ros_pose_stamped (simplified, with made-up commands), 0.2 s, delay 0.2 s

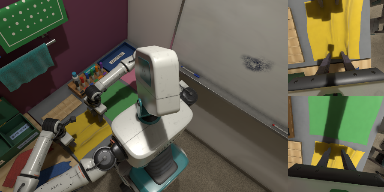R 343 128 777, -1 5 -100, -98 -21 0, 43. L 305 324 779, 1 -7 -100, -98 -21 1, 43. Base. Camera -144 276 1799, 36 -39 -85, -63 -77 8
right_pose: {position: {x: 0.3433, y: 0.1284, z: 0.7773}, orientation: {x: -0.778, y: 0.628, z: 0.021, w: 0.018}}
right_gripper: {position: 0.0433}
left_pose: {position: {x: 0.3047, y: 0.3243, z: 0.7792}, orientation: {x: 0.778, y: -0.627, z: 0.024, w: 0.023}}
left_gripper: {position: 0.0433}
base: {forward: 0.0000, left: 0.0000, turn_left: 0.000}

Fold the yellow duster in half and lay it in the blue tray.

right_pose: {position: {x: 0.3802, y: 0.1369, z: 0.7826}, orientation: {x: -0.778, y: 0.628, z: 0.018, w: 0.016}}
right_gripper: {position: 0.0310}
left_pose: {position: {x: 0.3473, y: 0.3336, z: 0.7831}, orientation: {x: 0.778, y: -0.627, z: 0.024, w: 0.024}}
left_gripper: {position: 0.0314}
